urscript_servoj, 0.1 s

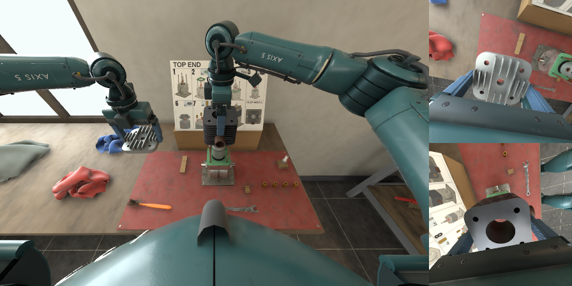R joints 97 14 -84 82 -84 98 -21, 482 -18 316, 0 0 -100, -100 0 0, 104. L joints 117 50 -117 107 -75 79 52, 446 233 268, 1 -1 -100, 0 -100 1, 104. Torso joints 449. Base. Head 0 46. Camera 112 0 592, 69 0 -72, 0 -100 0
servoj([1.6984, 0.2513, -1.4700, 1.4327, -1.4684, 1.7184, -0.3715]) # right
rq_move(14) # right
servoj([2.0357, 0.8734, -2.0398, 1.8670, -1.3177, 1.3817, 0.9016]) # left
rq_move(15) # left
set_torso([0.449])
set_base([0.000, 0.000, 0.0000])
set_head([-0.0014, 0.8010])

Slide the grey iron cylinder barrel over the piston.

servoj([1.6964, 0.2466, -1.4709, 1.4173, -1.4754, 1.7160, -0.3837]) # right
rq_move(43) # right
servoj([2.0397, 0.8774, -2.0387, 1.8740, -1.3178, 1.3833, 0.9050]) # left
rq_move(42) # left
set_base([0.000, 0.000, 0.0001])
